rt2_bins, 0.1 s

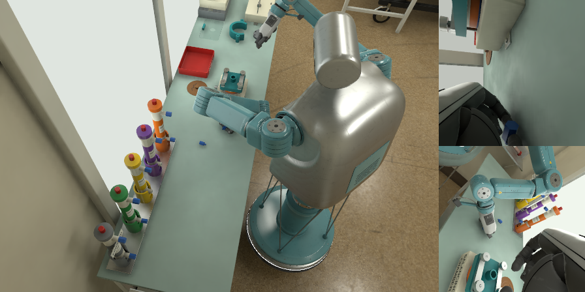R 529 -126 262, 22 6 -97, -26 96 0, 15, tips 17 26 106, 17 68 108, 6 44 74. L 418 159 1, 1 61 -79, -100 1 0, 3, tips 18 -33 105, 19 -59 107, 6 -44 71. Base. Camera -276 762 1254, 42 -36 -83, -61 -79 3

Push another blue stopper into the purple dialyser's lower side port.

0 128 128 128 128 128 128 216 128 128 128 128 128 128 128 128 128 127 133 134 128 129 128 255 128 129 129 128 127 128 128 128 128 128 128 128
